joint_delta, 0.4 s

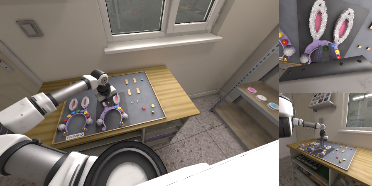R joints -69 99 96 120 85 80 105, 657 67 57, 0 -1 -100, 42 -91 1, 20. Torso joints 608. Base. Camera 245 -21 596, 63 -17 -75, -26 -96 0

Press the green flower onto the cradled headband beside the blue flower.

R508486529501531484484480
